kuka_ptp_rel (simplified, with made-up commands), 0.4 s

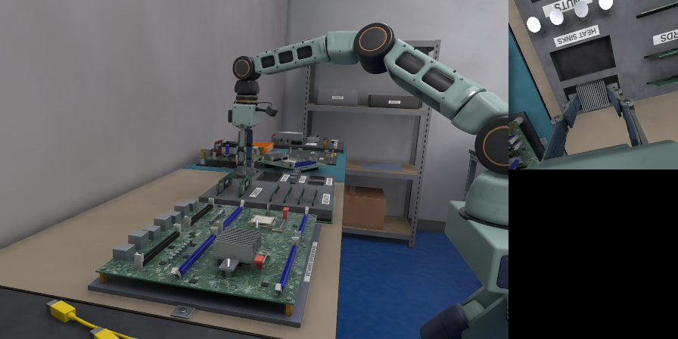R joints 39 54 31 54 -25 77 -13, 618 -272 28, 0 0 -100, 0 100 0, 64. Torso joints 271. Base. Camera 354 792 252, 21 -96 -21, -97 -22 3

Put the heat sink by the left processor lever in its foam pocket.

PTP_REL {A1 -0.08, A2 -0.32, A3 0.04, A4 -0.51, A5 0.15, A6 0.74, A7 -0.15}
GRIP(67.9)
